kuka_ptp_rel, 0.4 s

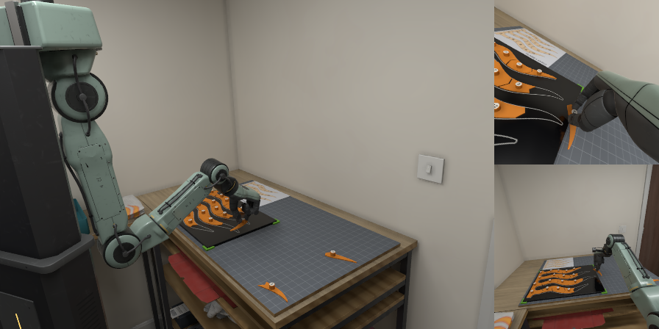R joints 33 -2 122 8 -82 5, 503 -206 80, 11 13 -98, 84 -55 2, 2, tips 20 40 149, 22 70 150, 8 53 81, -13 50 72. Torso joints 695. Base. Camera -531 -688 628, 88 38 -29, 38 -92 -7

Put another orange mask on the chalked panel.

PTP_REL {A1 2.13, A2 10.52, A3 -12.72, A4 20.78, A5 -9.98, A6 -31.77}
GRIP(0.0)
